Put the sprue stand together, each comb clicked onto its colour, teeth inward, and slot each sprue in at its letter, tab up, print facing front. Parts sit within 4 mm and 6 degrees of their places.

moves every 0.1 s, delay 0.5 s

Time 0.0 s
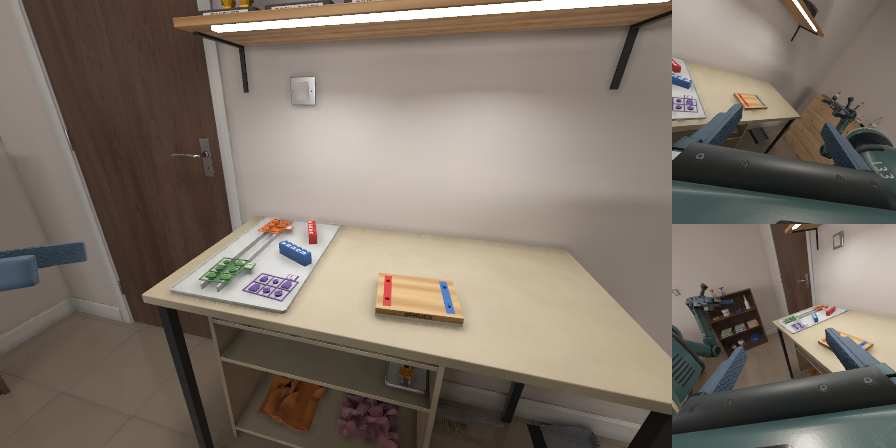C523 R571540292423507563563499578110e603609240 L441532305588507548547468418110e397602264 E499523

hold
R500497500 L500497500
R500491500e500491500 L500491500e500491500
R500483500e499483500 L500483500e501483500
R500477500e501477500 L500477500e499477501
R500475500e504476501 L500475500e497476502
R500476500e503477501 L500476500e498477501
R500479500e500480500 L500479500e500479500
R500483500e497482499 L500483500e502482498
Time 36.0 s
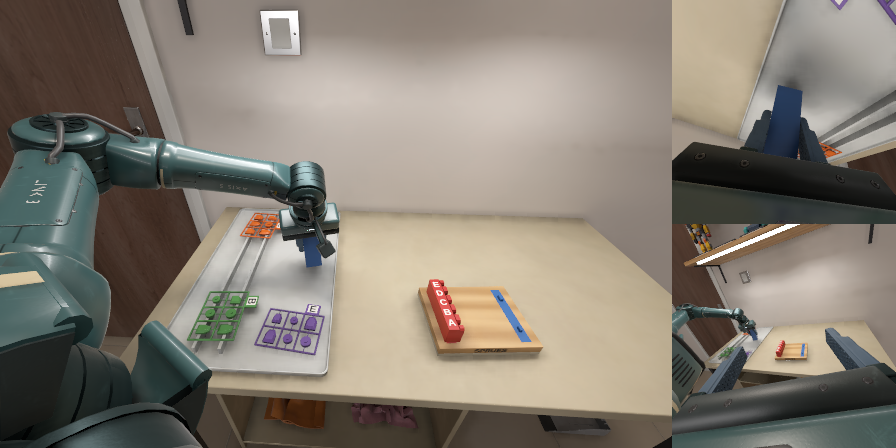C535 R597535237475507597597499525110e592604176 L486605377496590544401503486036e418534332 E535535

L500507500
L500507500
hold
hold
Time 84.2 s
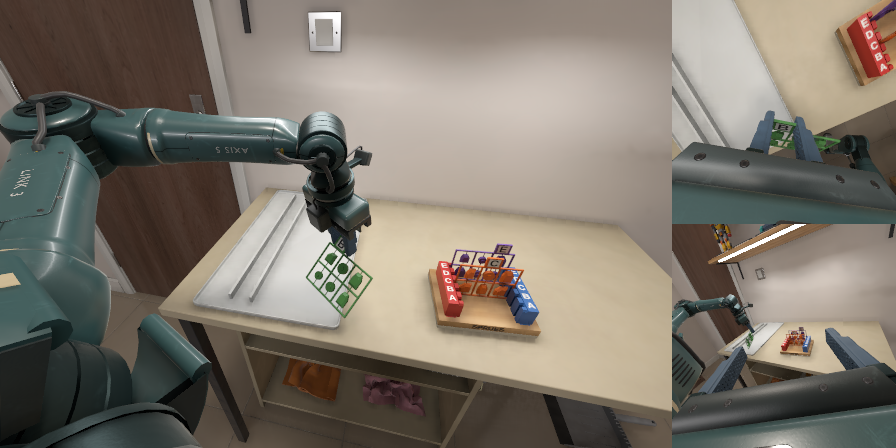C535 R597534237475507597597499525110e592604176 L505585352516596524564508424027e421529333 E535535

L523496488511486492500
L522496488511486492500
L522496488511487492500
L522497488512487493500
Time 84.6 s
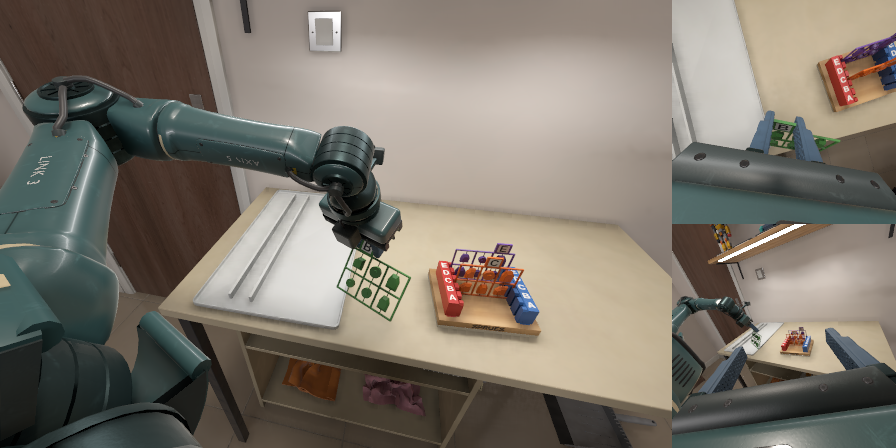C535 R597534237475507597597499525110e592604176 L516581347524588542579508439027e428525335 E535535

L522497488512486494500
L521498489511486494500
L518499490510488495500e550498492
L515499491509490496500e544494488
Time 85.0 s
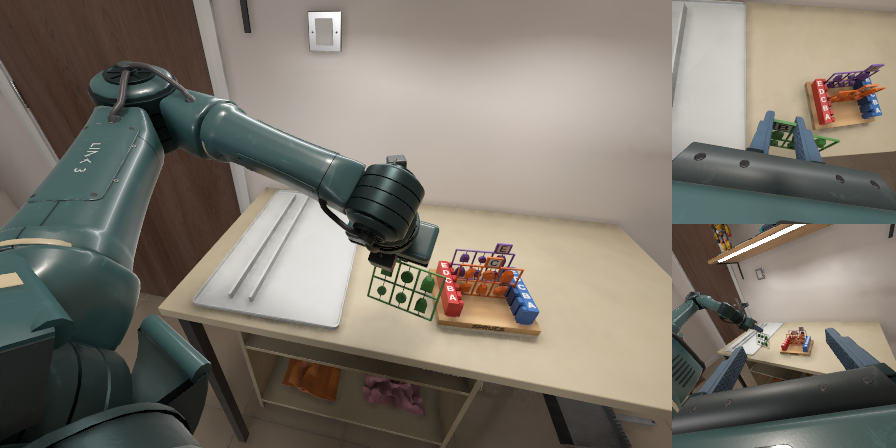C535 R597534237475507597597499525110e592604176 L526579341524576560590505457027e444521338 E535535

L510499493507493497500e530491489
L505499496504497498500e516493492
L502500499501499499500e506495496
hold
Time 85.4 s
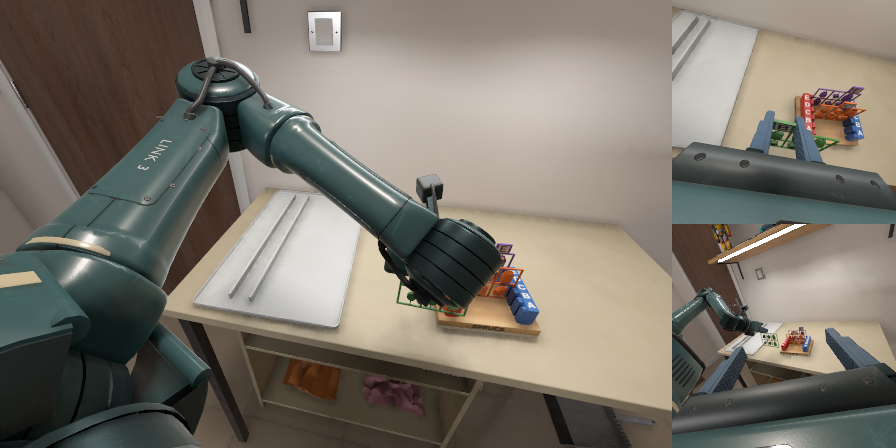C535 R597534237475507597597499525110e592604176 L536578336517562577597502477027e467520338 E535535

hold
hold
hold
L505500502
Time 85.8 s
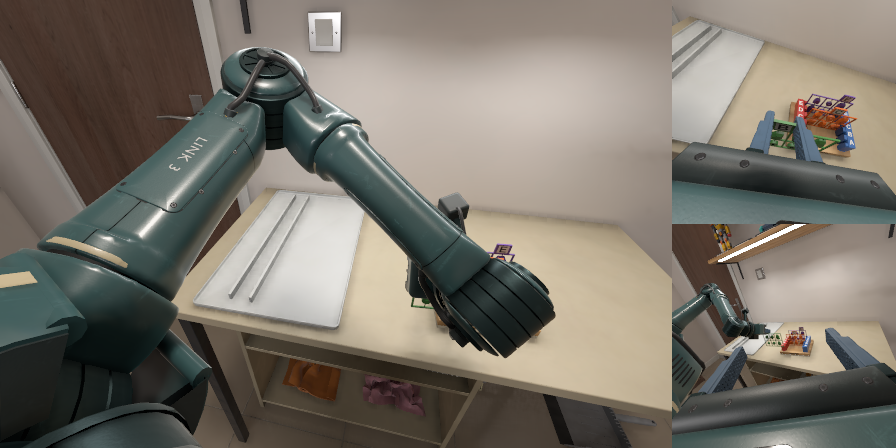C535 R597535237475507597597499525110e592604176 L539578334513554583599500485027e481518334 E535535

L511500506
L520500511500500501500
L529500515501500501500
L535500517
L537500519
L536500518
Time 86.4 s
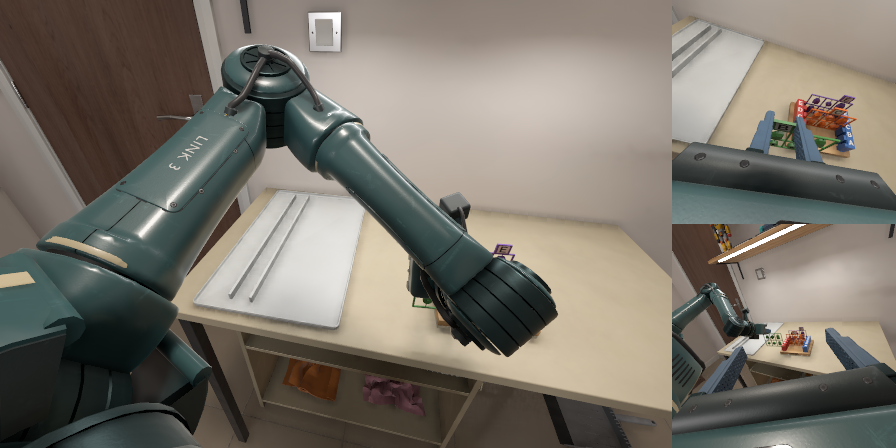C535 R597534237475507597597499525110e592604176 L540578334513555583599500485027e481517333 E535535

L531502515500501500500
L520509509
L510514504
L503515502e506505498
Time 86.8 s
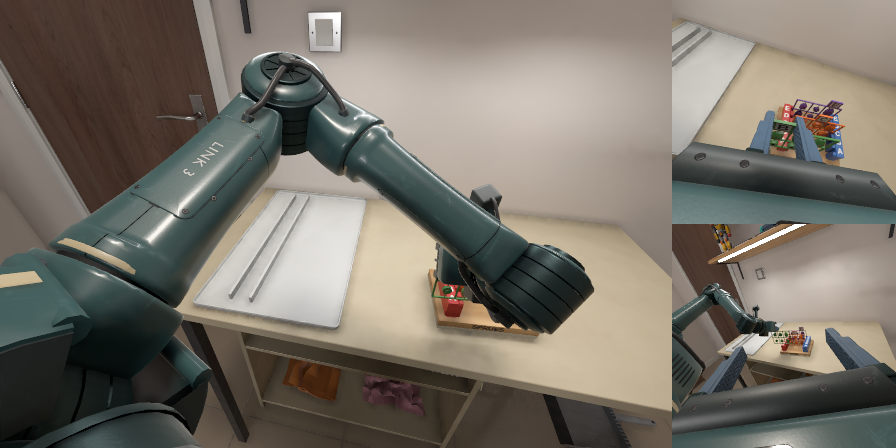C535 R597535237475507597597499525110e592604176 L552578340512554583599501486027e487519331 E535535

L500511501501500500500e503503499
L500507499
L500505499
L500503500
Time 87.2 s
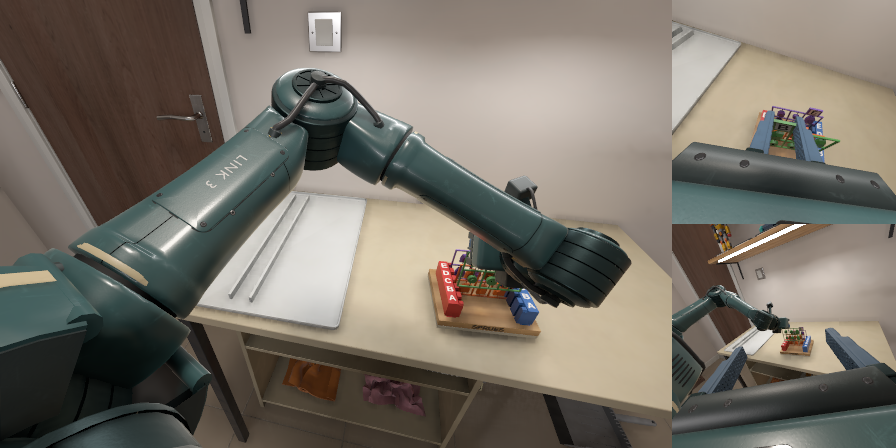C535 R597535237475507597597499525110e592604176 L564579347512554583599501485027e494523329 E535535

hold
hold
hold
L500503500
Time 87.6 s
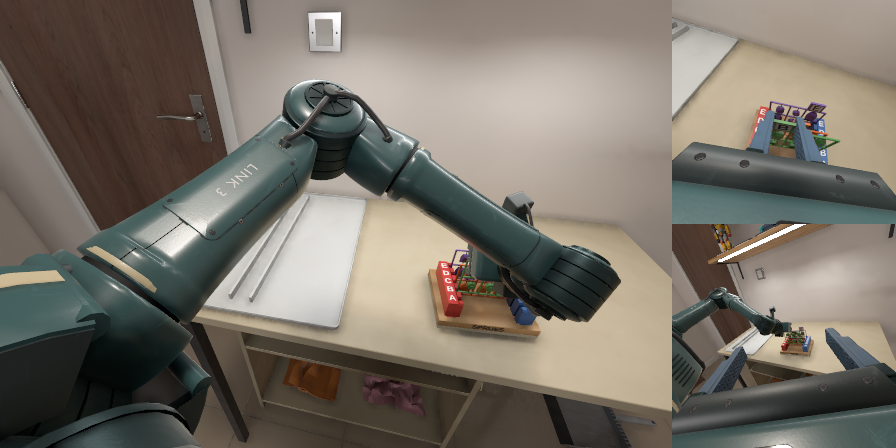C535 R597535237475507597597499525110e592604176 L565584347512553584599502485028e496525328 E535535

L500507500
L500512500
L500514500
L500513500
L500509500
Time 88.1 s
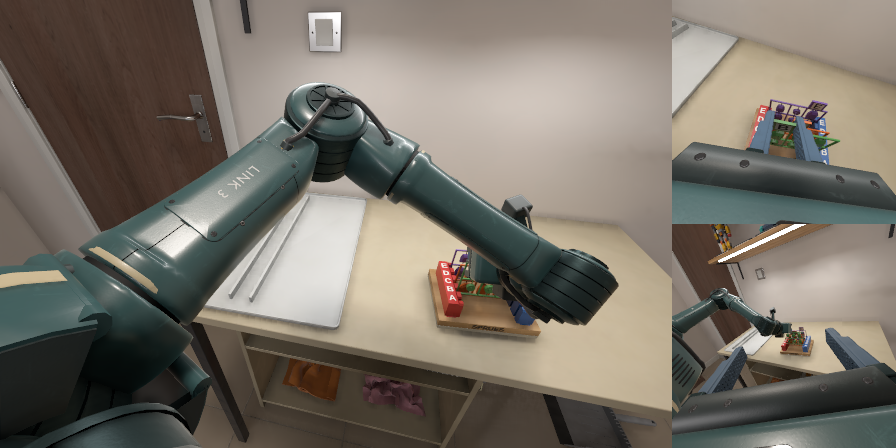C535 R597534237475507597597499525110e592604176 L565585347512553584599502485027e496525328 E535535

hold
hold
hold
L500502500499500500513
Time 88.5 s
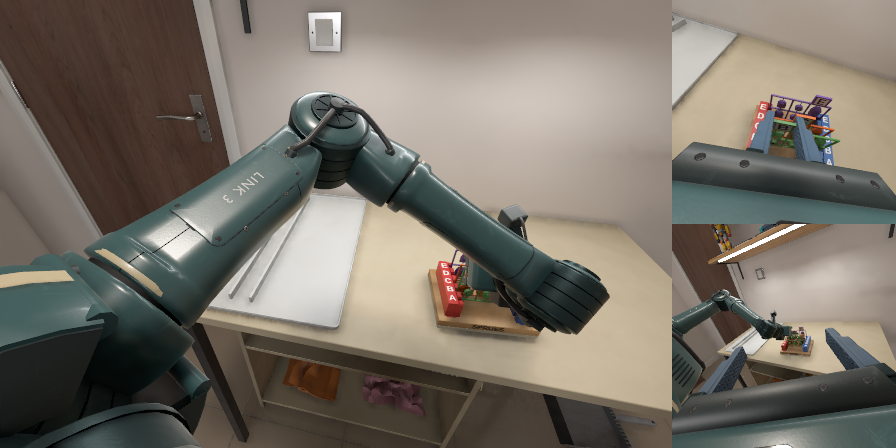C535 R597534237475507597597499525110e592604176 L565590347512553584599502485027e497528329 E535535

hold
hold
hold
hold
hold
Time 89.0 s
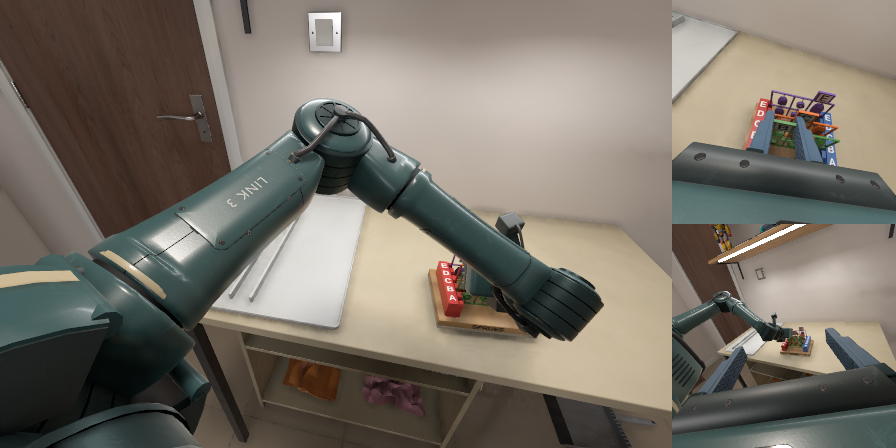C535 R597535237475507597597499525110e592604177 L565592347512553584599501485027e497529329 E535535

L499495494500500500530
L499488487
L501479477
L503474469
L508475466500500501500
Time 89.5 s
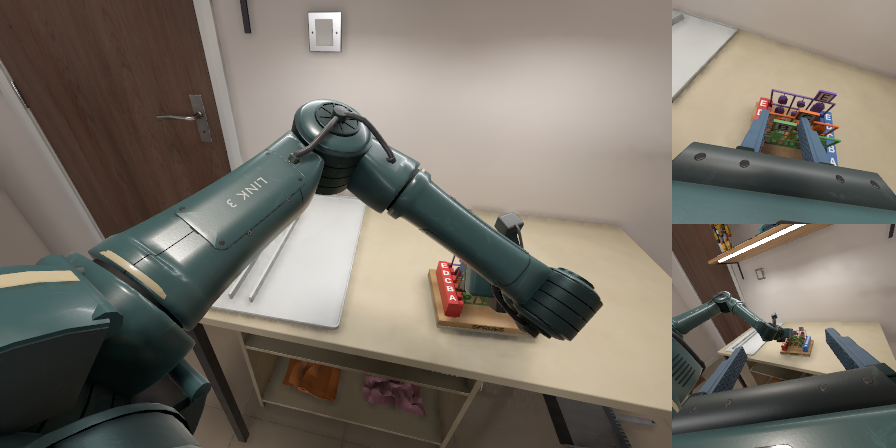C535 R597534237475507597597499525110e592604176 L565592347512553584599501485041e497529329 E535535

L512479468
L510487478
L506493489
L502497496
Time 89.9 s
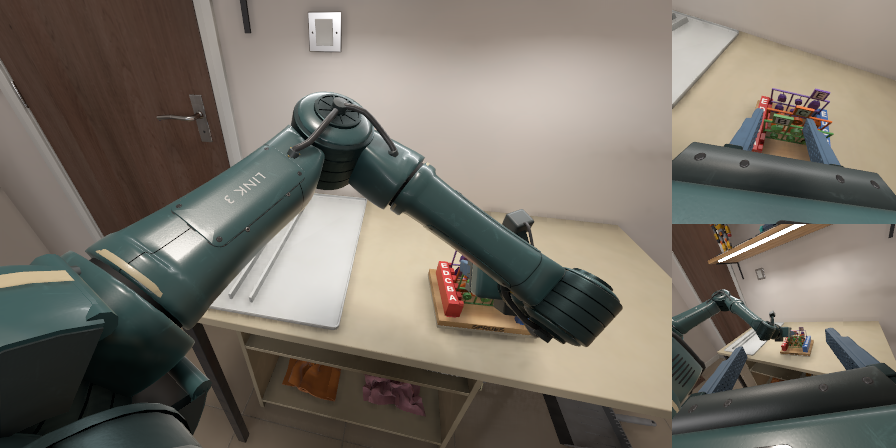C535 R597534237475507597597499525110e592604176 L565587341512554584599501485061e498527327 E535535

hold
hold
L500500500
hold
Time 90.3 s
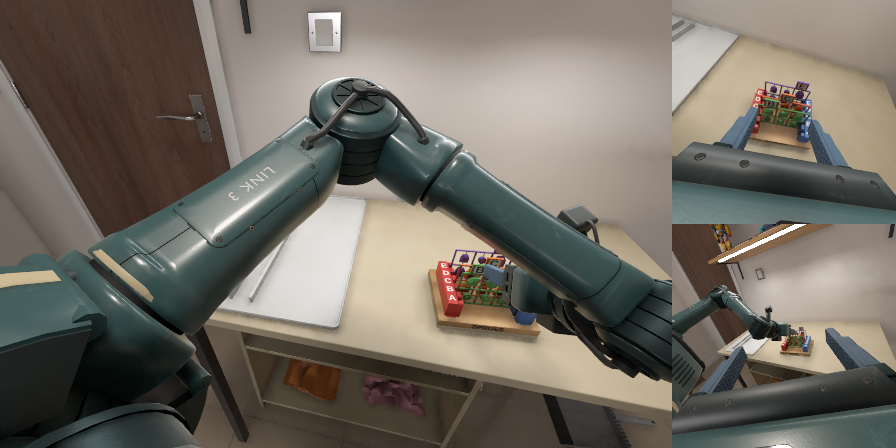C535 R597535237475507597597499525110e591604177 L569578328512554584599502485071e504523322 E535535

hold
hold
hold
hold
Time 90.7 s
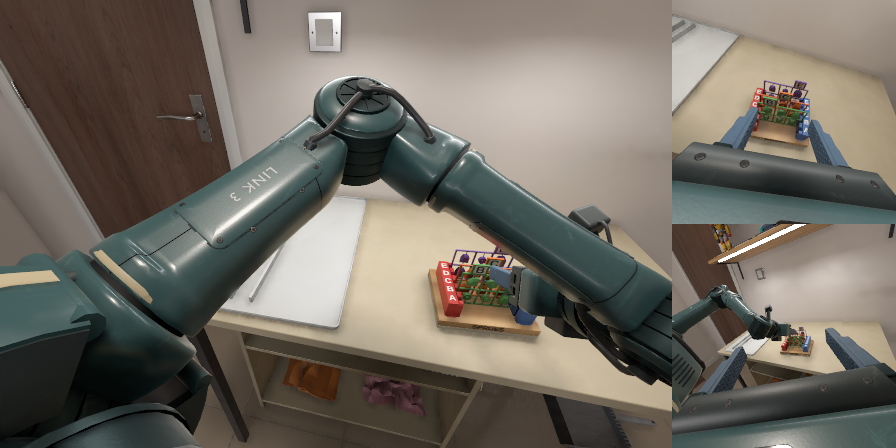C535 R597534237475507597597499525110e592604176 L570577327512554584599502485071e505523321 E535535

hold
hold
hold
hold
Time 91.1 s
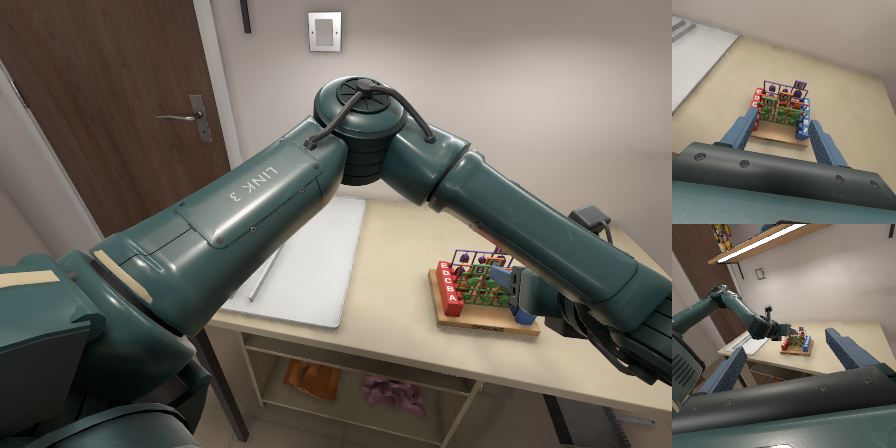C535 R597534237475507597597499525110e592604176 L570577327512554584599502485071e505523321 E535535

hold
hold
hold
hold
